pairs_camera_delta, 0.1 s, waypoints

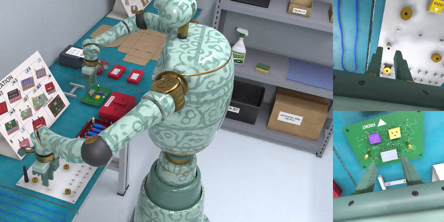R -377 -133 2013, -11 78 61, -30 56 -77, 48. L -446 259 1512, -10 79 61, 30 -56 77, 24. Base. Camera 1226, 10 -79 -61

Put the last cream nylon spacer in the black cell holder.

R: position x=+0 y=-1 z=+0 rotation rx=-0.3 ry=+0.3 rz=+0.0 | L: position x=-1 y=+15 z=+12 rotation rx=+0.4 ry=+0.0 rz=-0.5 | base forward=+0 left=+0 turn_left=+0.0
